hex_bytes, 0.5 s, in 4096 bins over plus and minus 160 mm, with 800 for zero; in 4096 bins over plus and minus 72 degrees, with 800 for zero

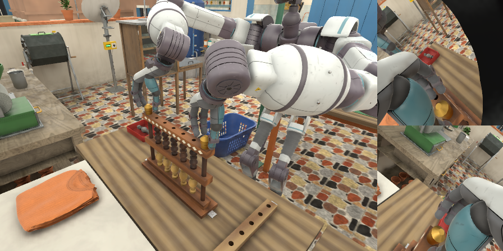R -151 333 759, 0 100 1, -78 -1 63, 54, tips 22 21 153, 34 95 154, 9 96 154. L 50 334 536, 0 100 0, 37 0 -93, 53, tips 21 -21 153, 34 -95 155, 9 -95 154. Base. Camera 623, 0 49 87, 100 0 0

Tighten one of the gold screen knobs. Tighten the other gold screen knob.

5D87B853E8008008007D2800800800800800800800800800A0C73F5358008008007D2800800800800800800800800800800800800
